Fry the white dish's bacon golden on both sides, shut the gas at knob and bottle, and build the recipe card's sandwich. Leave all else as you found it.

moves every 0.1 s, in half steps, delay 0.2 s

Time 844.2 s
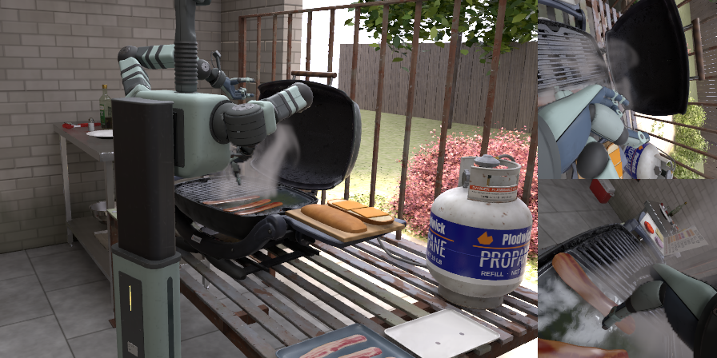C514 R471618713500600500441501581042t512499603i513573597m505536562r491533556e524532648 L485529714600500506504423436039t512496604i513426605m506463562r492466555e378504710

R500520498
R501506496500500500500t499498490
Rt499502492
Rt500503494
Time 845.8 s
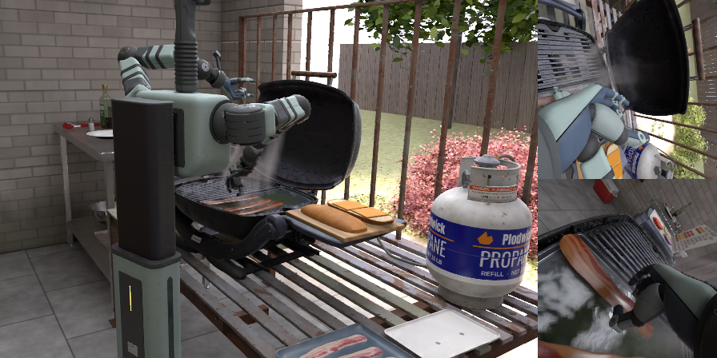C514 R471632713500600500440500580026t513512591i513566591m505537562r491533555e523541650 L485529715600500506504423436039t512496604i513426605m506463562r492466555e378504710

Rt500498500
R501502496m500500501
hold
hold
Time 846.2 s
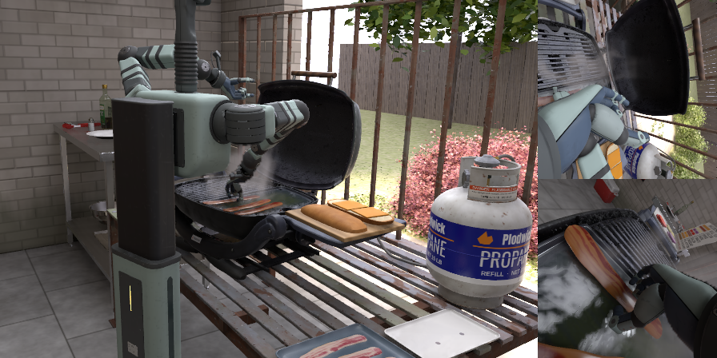C514 R471634713500600500440500580029t513511591i513568591m505537562r491533555e522543651 L485529714600500506504423436039t512496604i513426605m506463562r492466555e378504710

hold
R500502498
R500506498e500514500
R500508498
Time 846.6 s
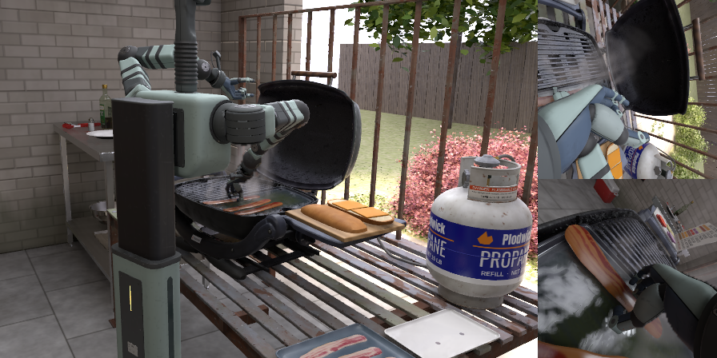C514 R471634713500600500440500580029t513511591i513568591m505537563r491533555e522544651 L485529714600500506504423436039t512496604i513426605m506463562r492466555e378504710

R502508498
R499508496
R500498498
R499498496
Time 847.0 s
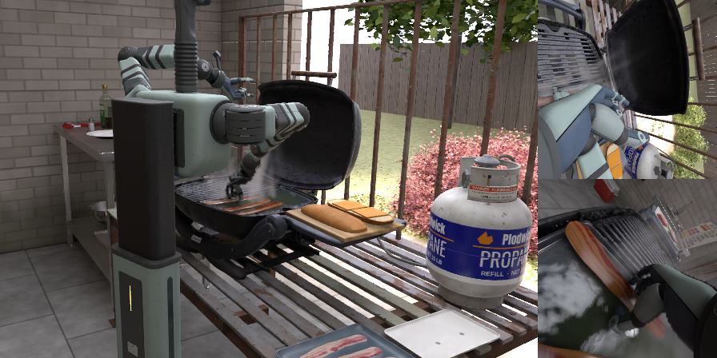C514 R471636714500600500440500580029t513511591i513568591m505537563r491533555e522546651 L485529714600500506504423436039t512496604i513426605m506463562r492466555e378504710

hold
hold
R502498498
hold
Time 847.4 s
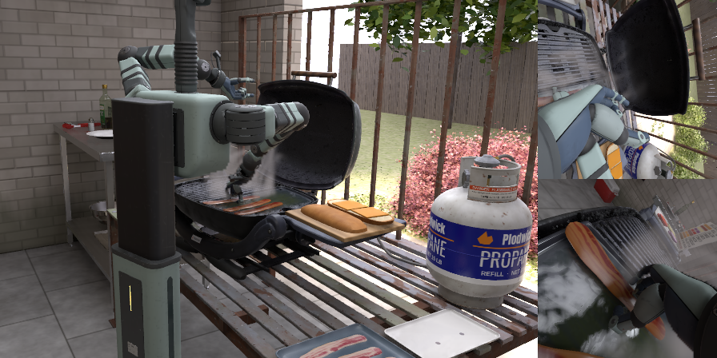C514 R471636713500600500440500580029t513511591i513568591m505537563r491533555e522545651 L485529715600500506504423436039t512496604i513426605m506463562r492466555e378504710

hold
R499500496
hold
R499502496
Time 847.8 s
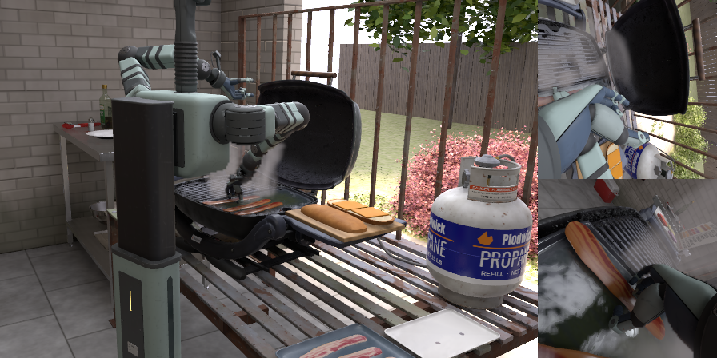C514 R471636713500600500440500580029t513511591i513568591m505537563r491533555e522545651 L485529714600500506504423436039t512496604i513426605m506463562r492466555e378504710

hold
hold
R500498498t501503500i500498500
R500496498t501506500i500495500
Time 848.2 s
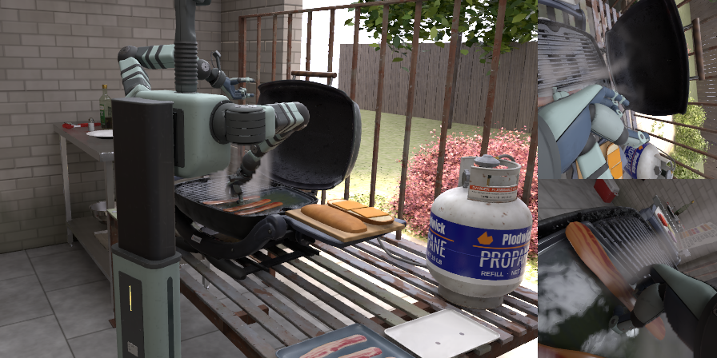C514 R471636713500600500440500580029t513511591i513568591m505537563r491533555e522545651 L485529714600500506503423436039t512496604i513426605m506463562r492466555e378504710

hold
Ri500495500
Ri500495500
Rt499498500i500498500m500500499
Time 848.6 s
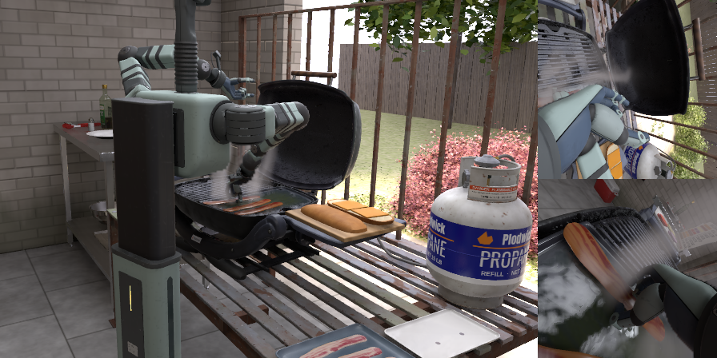C514 R471635713500600500440500580022t513516591i513564591m505537563r491533555e522545651 L485529715600500506504423436039t512496604i513426605m506463562r492466555e378504710

Rt500501499i501497499m500500497r500501498
Rr500500497
Rt501505499i501496499m500500497
Ri500496499m500500497r500500498
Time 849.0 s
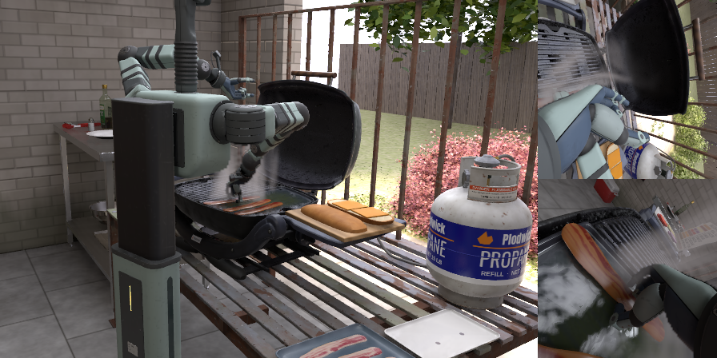C514 R471635713500600500440500580021t513515590i514562591m505537561r491534554e522545651 L485529714600500506504423436039t512496604i513426605m506463562r492466555e378504710

Rt500504499r500500498
Rt500504499i500496499m500500497r500500498
Rr500500498
R501498496m500500497r500501498
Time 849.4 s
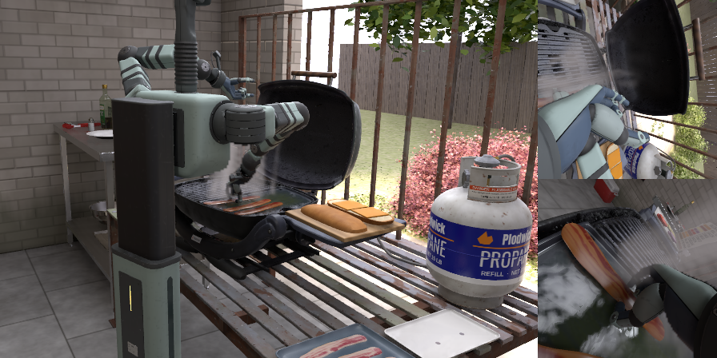C514 R471635713500600500440500580019t513517590i514561591m505537557r491534551e522545651 L485529714600500506504423436039t512496604i513426605m506463562r492466555e378504710

R501490496
R502478498
R500464498
R500450498t501504499i501496499m500501499r500501499
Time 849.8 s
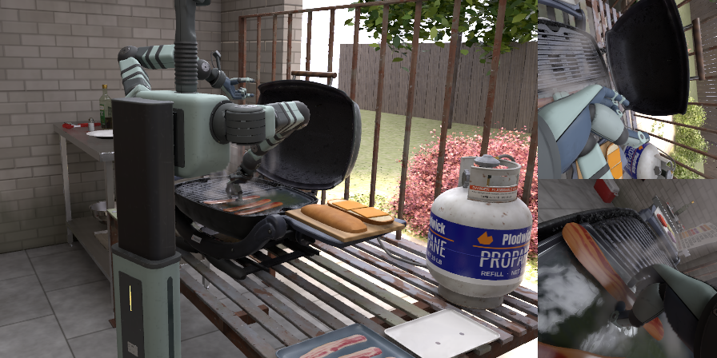C514 R471633713500600500440500580018t513518590i514560591m505537555r491535549e523543650 L485529714600500506504423436039t512496604i513426605m506463562r492466555e378504710

R500426498
R501406496500502500500
R509396492500504500500e514432477
R522400484500508500500e523436468
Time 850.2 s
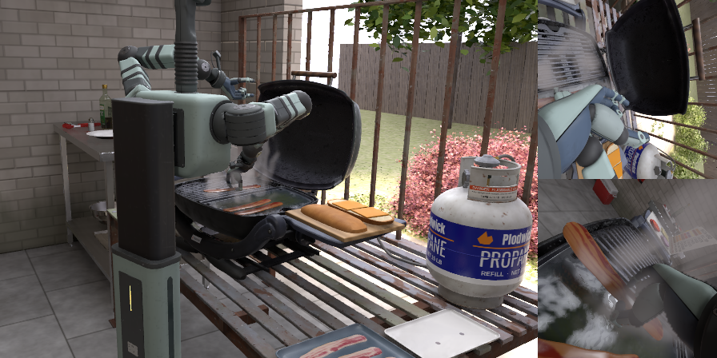C514 R471615713500600500441500581018t514518590i514560591m505538554r491536548e524532648 L485529714600500506503423436039t512496604i513426605m506463562r492466555e378504710

R548422470500520500500e537446455
R570448458500530500500e548458445
R583472452498534500500e553474442
R589490449498534500500
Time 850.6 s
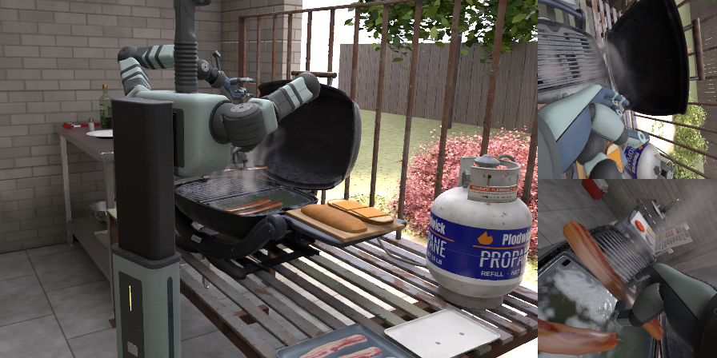C514 R480601708500600501453500588018t514518590i514560591m505538554r491536548e532520639 L485529714600500506503423436039t512496604i513426605m506463562r492466555e378505710

R589498449500536500500
R589500449500536500500
R587500449500536500500
R586500447500536498500
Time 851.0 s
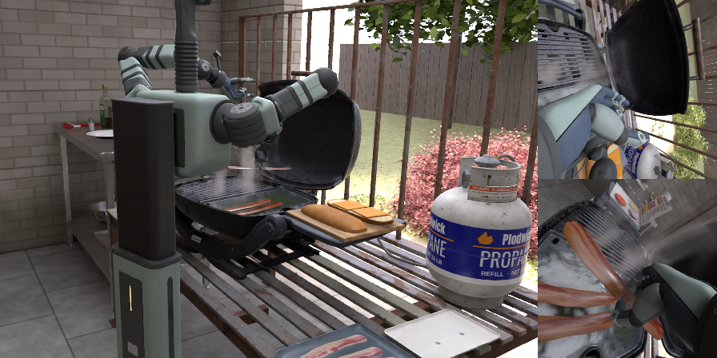C514 R500600697500600500478500598018t514518590i514560591m505538554r491536548e543517625 L485529714600500506504423436039t512496604i513426605m506463562r492466555e378504710

R588498447500536498500e534500435
R589498449500536500500e532506436
R589500449500538500500t500503500i500496499e526504437
R589500449500536500500e522504437
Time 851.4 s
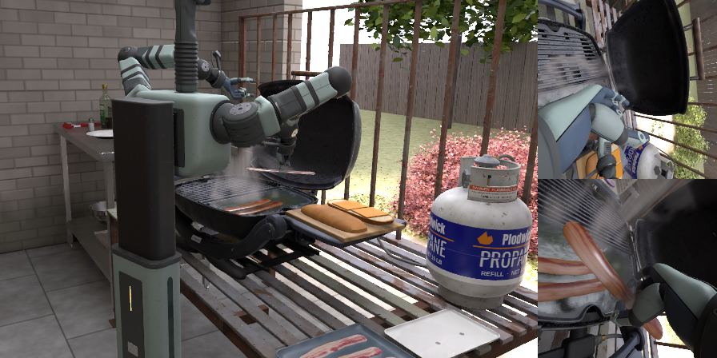C514 R519600686500600500505500600017t514518590i514560591m505538554r491536548e550517611 L485529714600500506503423436039t512496604i513426605m506463562r492466555e378505710

R587498449498536500500e518504438
R587498449498536498500e515506443
R587500449500536498500
R587498449500536500500
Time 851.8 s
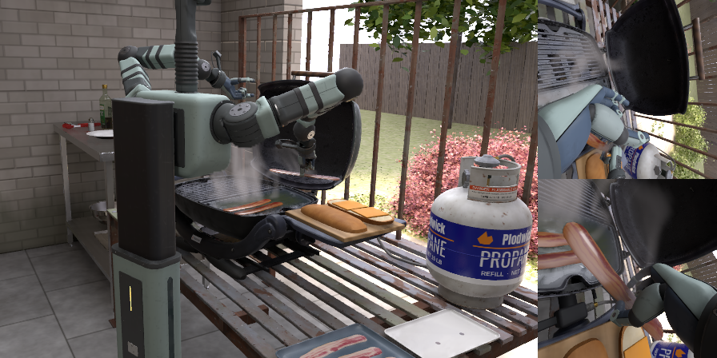C514 R538600675500600500532500595017t514518591i514559591m505538554r491536548e554518597 L485529714600500506504423436039t512496604i513426605m506463562r492466555e378505710

R587498449500536500500
R587498449500538498500
R587498449500538498500t500504499i501495499
R587498449500536500500
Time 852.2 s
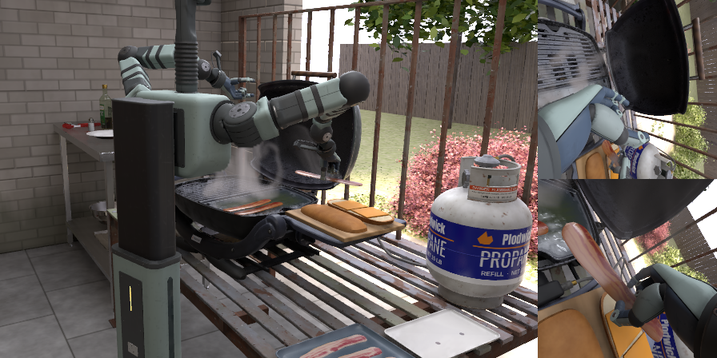C514 R560600663500600500560500580017t514518591i514559591m505538554r491536548e556519585 L485529714600500506504423436039t512496604i513426605m506463562r492466555e378505710

R585498449500536500500e504520461
R581498452500534498500e503518471
R566500460500528498500
R546498472500520498500
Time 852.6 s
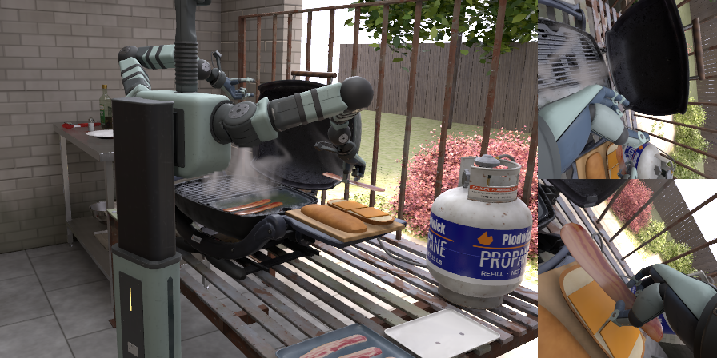C514 R578600652500600500579500562017t514518591i514559592m505538554r491536548e556523576 L485529714600500506504423436039t512496604i513426605m506463562r492466555e378504710

R522498486
hold
R496498499500500500500
R496498499
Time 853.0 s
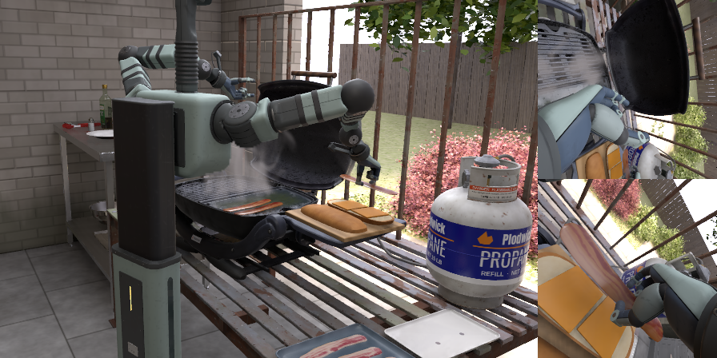C514 R583600650500600500582500557017t514518591i514559592m505538554r491536548e556523574 L485529714600500506504423436039t512496604i513426605m506463562r492466555e378504710

hold
hold
R498498500
R496498501
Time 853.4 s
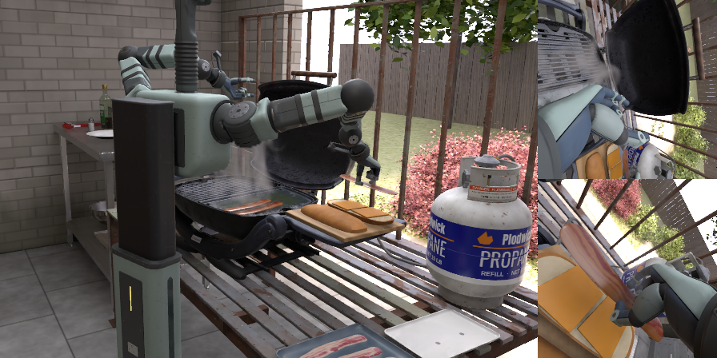C514 R582600650500600500582500557017t514518591i514559592m505538554r491536548e556523574 L485529714600500506504423436039t512496604i513426605m506463562r492466555e378504710

hold
hold
hold
R498522498
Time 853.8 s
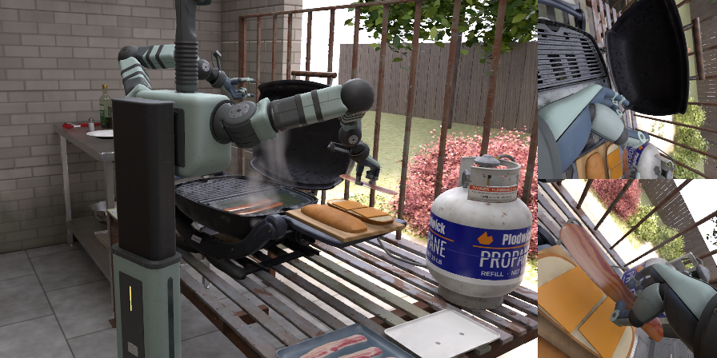C514 R582600650500600500582500557017t514518591i514559592m505538554r491536548e556523574 L485529714600500506504423436039t512496604i513426605m506463562r492466555e378504710

R498544500
R498554500
R498552498
R498542498
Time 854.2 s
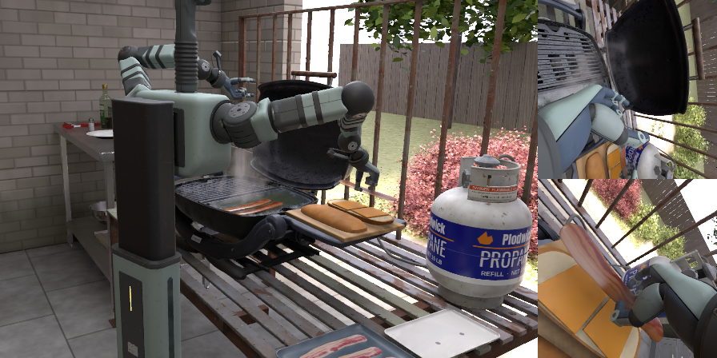C514 R582610650500600500582500557017t514518591i514559592m505538554r491536548e557526576 L485529714600500506504423436039t512496604i513426605m506463562r492466555e378504710

R498530498
R496526499
R498524498
R498514498
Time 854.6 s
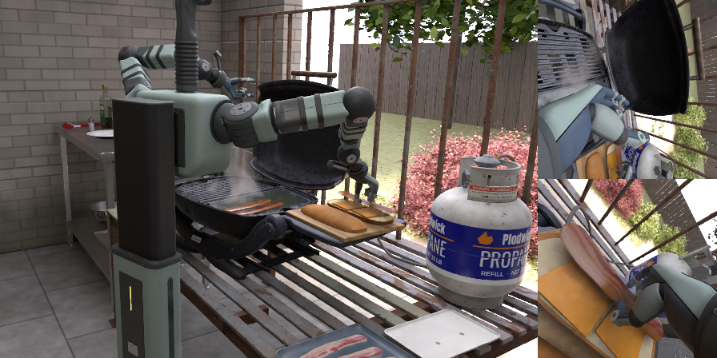C514 R582617650500600500582500557017t514518591i514559592m505538554r491536548e558529579 L485529714600500506504423436039t512496604i513426605m506463562r492466555e378504710

hold
R498498498
hold
hold
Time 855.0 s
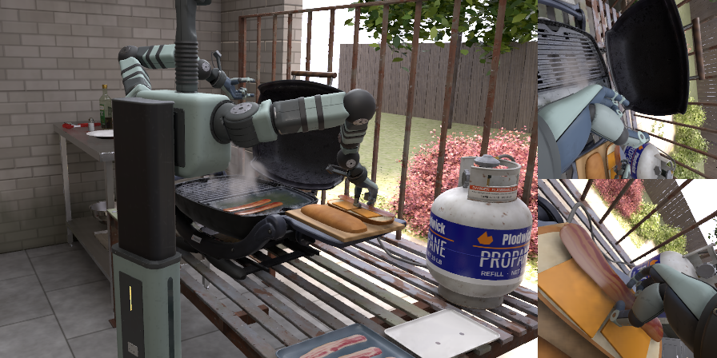C514 R582619650500600500582500557017t514518591i514559592m505538554r491536548e559530579 L485529714600500506504423436039t512496604i513426605m506463562r492466555e378504710

Rt500501499i500498499m500499502r500499501
Rt499496500i499504500m500499506r500499504
Rt498493501i499508500m500499507r500498507
Rt499492500i499509500m500499506
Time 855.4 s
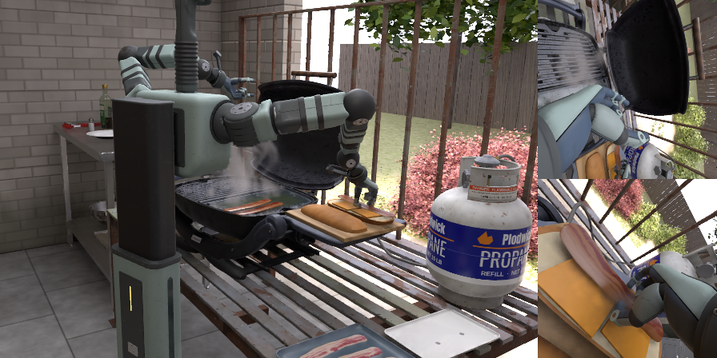C514 R582618650500600500582500557018t514518591i514560592m505537556r491535549e559530579 L485529714600500506504423436039t512496604i513426605m506463562r492466555e378504710

Ri499506500m500500504
Rt500496499
hold
hold
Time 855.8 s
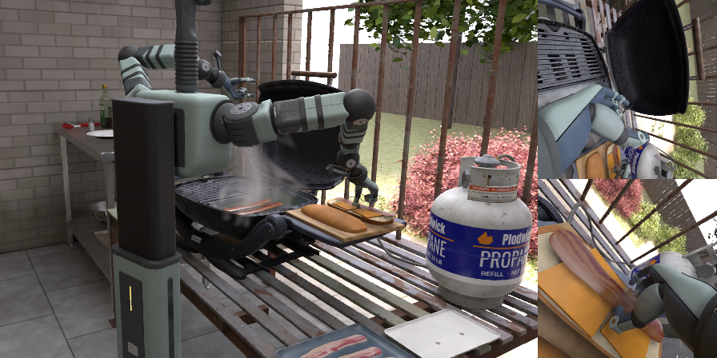C514 R582618650500600500582500557029t512510591i513568592m505536562r491533555e559530579 L485529714600500506504423436039t512496604i513426605m506463562r492466555e378504710

Rt500501500
hold
hold
R498478500t501501500
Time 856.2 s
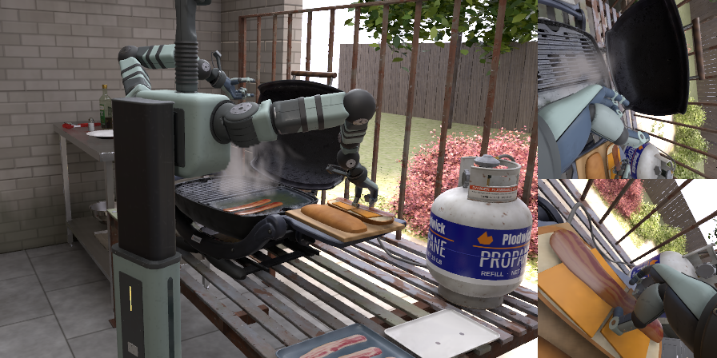C514 R582618650500600500582500557029t512510591i513568592m505536562r491533555e559530579 L485529714600500506504423436039t512496604i513426605m506463562r492466555e378504710

R494460501500498500500
R473460511500486500500
R451472520500474500500
R438486527500468500500e500500500
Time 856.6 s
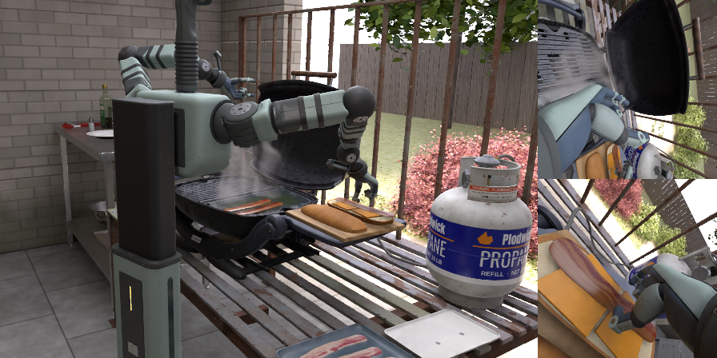C514 R578612652500600500578500562028t513511591i513568592m505536562r491533555e558527578 L485529714600500506504423436039t512496604i513426605m506463562r492466555e378504710

R434494531500464500500
R434498531500464500500
R432496532500464500500
R430498530500462500500
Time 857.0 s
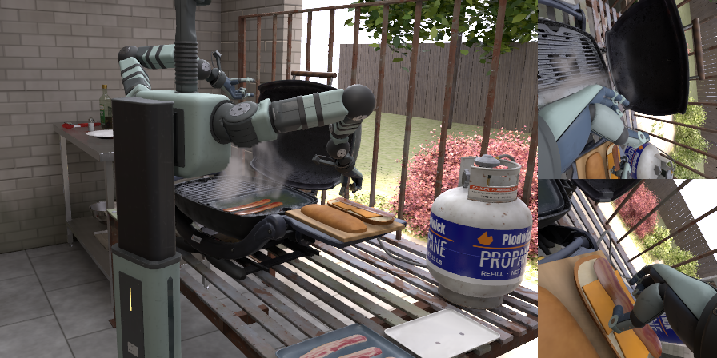C514 R566611658500600500562500579028t513511591i513568592m505536562r491533555e558527579 L485529714600500506504423436039t512496604i513426605m506463562r492466555e378504710

R432498530500462502500
R432498530500464502500
R432496532500464500500
R432496532500464500500
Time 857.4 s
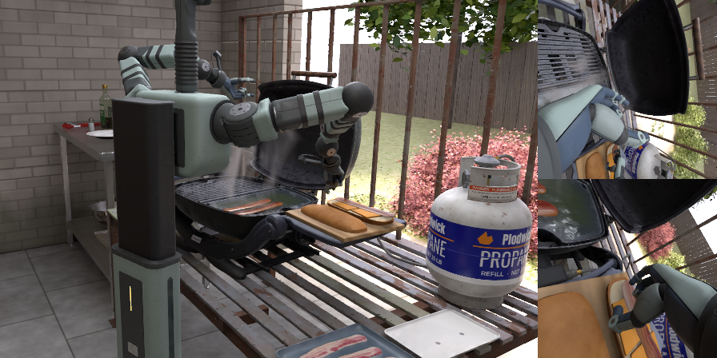C514 R552610665500600500538500593028t513511591i513568592m505536562r491533555e558525584 L485529714600500506504423436039t512496604i513426605m506463562r492466555e378504710

R432498530500464500500
R432498530500462500500e498502537
R432498530502462502500
R434496529502464502500
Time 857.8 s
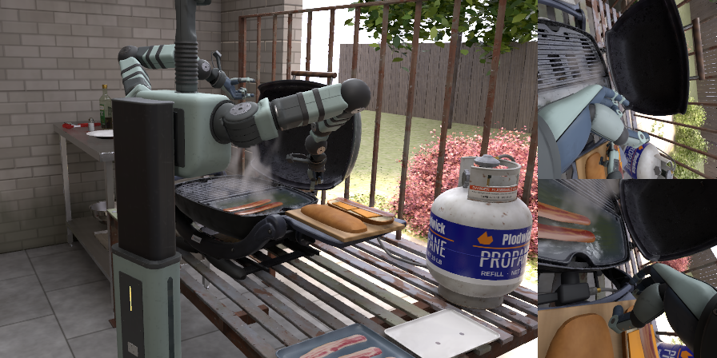C514 R535610673500600500507500600028t513511591i513568592m505536562r491533555e557524592 L485529714600500506504423436039t512496604i513426605m506463562r492466555e378504710

R434496529500464500500
R432498532500464500500
R432498532500464500500
R434498529500464500500
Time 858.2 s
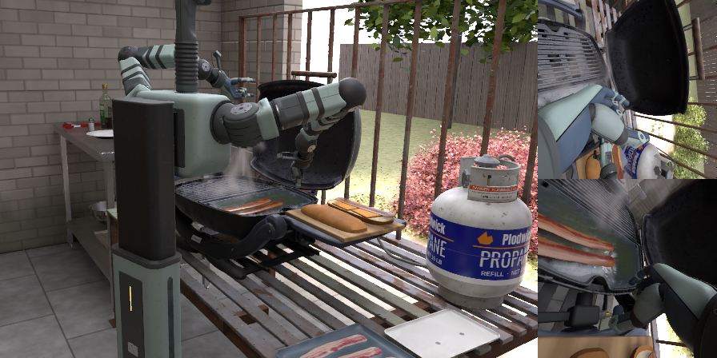C514 R521610680500600500479500598028t513511591i513568592m505536562r491533555e555523602 L485529714600500506504423436039t512496604i513426605m506463562r492466555e378504710

R434496529500464502500
R434496529500464502500e482508552
R434498529502464500500
R434498529502464500500
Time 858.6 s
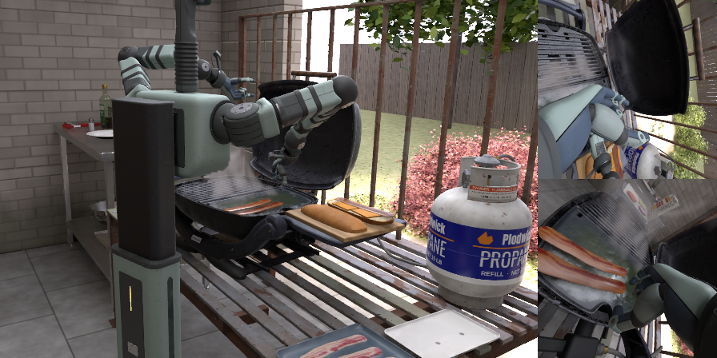C514 R508609686500600500456500590028t513511591i513568592m505536562r491533555e551523614 L485529714600500506504423436039t512496604i513426605m506463562r492466555e378504710

R432498530500462500500
R434496529500464500500
R438496527500466500500
R451498520500472502500
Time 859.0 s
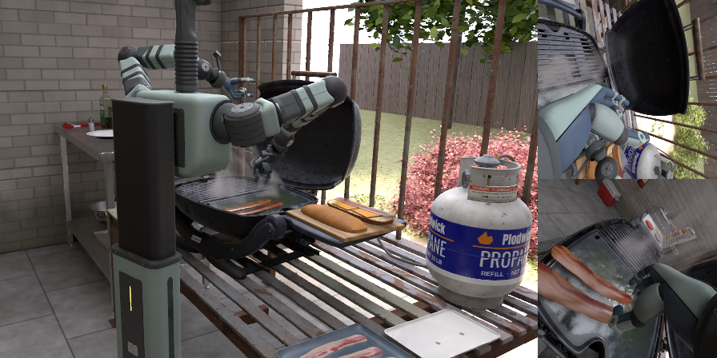C514 R492609694500600500431500572028t513511591i513568592m505536562r491533555e544523626 L485529714600500506504423436039t512496604i513426605m506463562r492466555e378504710

R464498514500480502500
R483498505
R496498499
hold
